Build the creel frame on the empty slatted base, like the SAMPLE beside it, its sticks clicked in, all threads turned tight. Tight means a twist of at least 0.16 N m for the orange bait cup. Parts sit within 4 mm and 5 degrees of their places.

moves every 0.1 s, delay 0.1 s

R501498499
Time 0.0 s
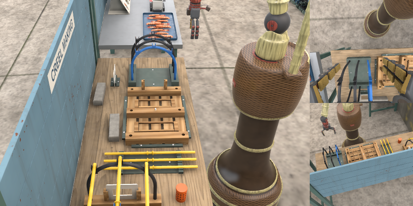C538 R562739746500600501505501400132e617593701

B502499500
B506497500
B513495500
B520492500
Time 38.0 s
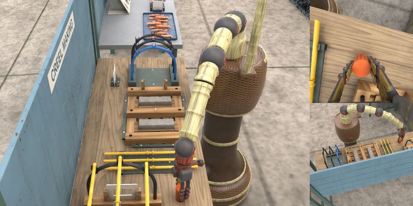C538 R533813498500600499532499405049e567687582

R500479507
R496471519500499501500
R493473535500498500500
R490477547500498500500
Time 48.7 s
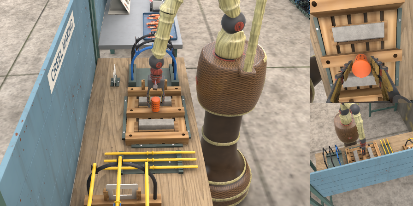C538 R504800645499600500400499491060e537632657

R501498501500443500500
R501499501500442500500
R500498501500442500500
R501499501500442500500
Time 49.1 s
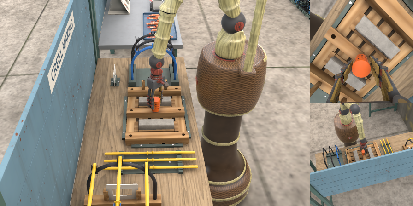C538 R504800645499600500437499422060e536631657

R501498501500443500500
R501499501500443500500
R501498501500442500500
R501499501500442500500
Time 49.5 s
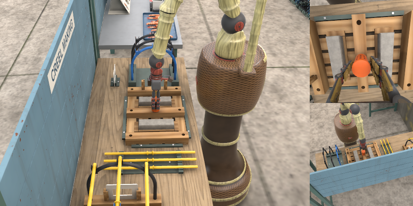C538 R504800645499600500512500401060e536631657

R501498501500442500500
R501499501500442500500
R501498501500442500500
R501499501500443500500
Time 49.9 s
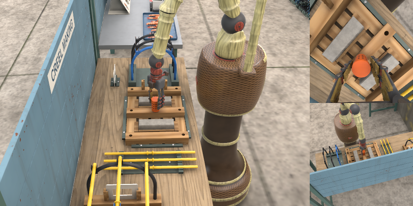C538 R504800645499600500580500440060e536631657

R501498501500443500500
R501499501500442500500
R501498501500442500500
R501498501500442500500
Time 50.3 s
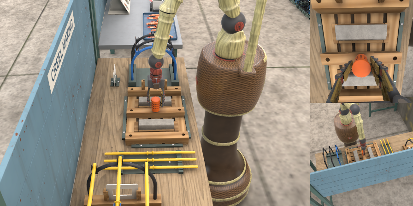C538 R504800645500600500599500517060e536631657

R501498501500442500500
R501499501500442500486
R501499501500443500500
R501498501500444500500
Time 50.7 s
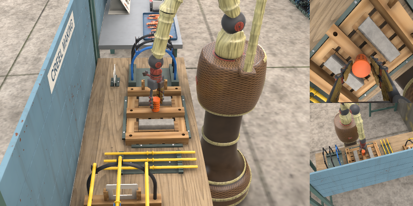C538 R504800645500600500556500583060e536632657

R501498501500449500500
R501498501500458500500
R501499501500475500500
R501499501500492500500
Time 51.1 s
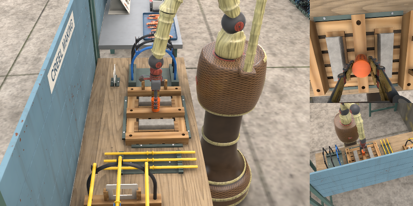C538 R504800645499600501494499600049e536631657

R502499501500514500500
R502499501500532500500
R502499501500546500500
R502499501500554501500
